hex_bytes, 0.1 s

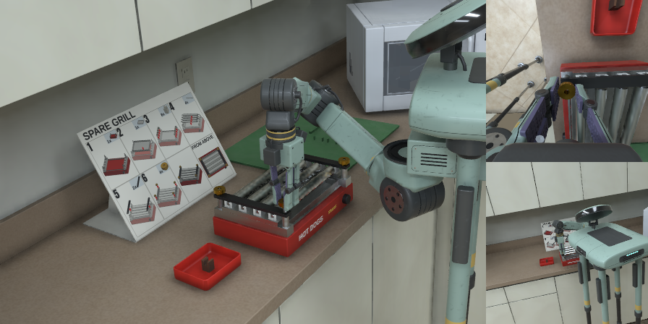R 39 747 1405, 0 100 0, -78 0 62, 26. Base. Camera 894, -3 42 91, 100 7 0

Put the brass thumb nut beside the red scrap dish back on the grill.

80080082C80D7FB829FF0800800800
